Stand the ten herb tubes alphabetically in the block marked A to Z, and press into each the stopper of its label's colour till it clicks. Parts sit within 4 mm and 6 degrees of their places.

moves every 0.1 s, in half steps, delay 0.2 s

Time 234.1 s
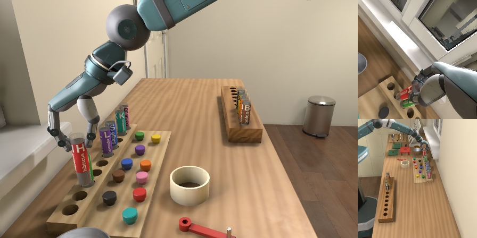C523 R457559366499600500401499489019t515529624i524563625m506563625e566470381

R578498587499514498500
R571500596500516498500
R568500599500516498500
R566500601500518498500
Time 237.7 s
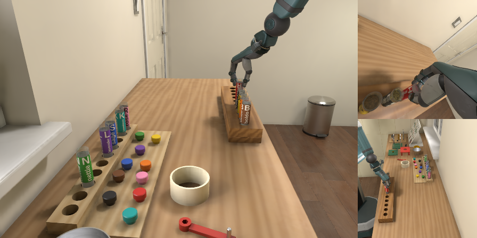C523 R554569486500600500438500578019t514529624i524563625m506563625e608445423

hold
R500502498t503518494m499490496
hold
R500500500
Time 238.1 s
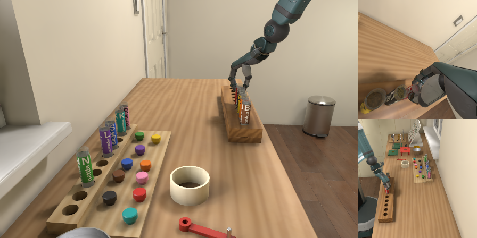C523 R554571485500600500438500578019t514529624i524563625m506563625e607446425

hold
Rt502514496i499493498m500493497
R500502500t500505499i500498499m500498499
Rt500499500i500501500m500501500
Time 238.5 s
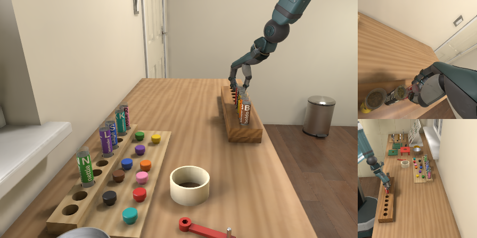C523 R554571485500600500438500578022t515527624i524564625m506564625e607446425

Rt500497500i500503500m500503500
R500498500t500495500i500505500m500505500
R500488500t500492500i500509500m500510500
R500474500t500494500i500507500m500507500
R500458500t500497500
R497448497500498500500m501501500
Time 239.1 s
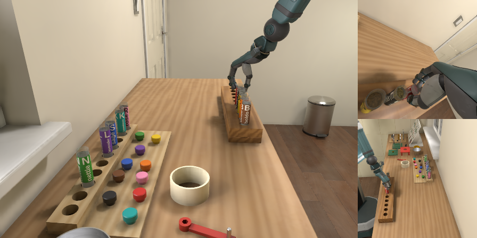C523 R554568485500600500438500578036t515521624i524572625m506573625e608445424

R472456487500492500500
R443472472500486500500
R419488462500482500500
R404494454500478500500
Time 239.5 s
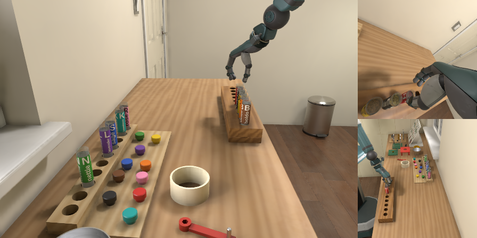C523 R549560482500600500434500575038t515520624i524573625m507573625e610442418

R399498449500478500500
R400500447500478500500
R398502446500480502500
R398502446500480502500
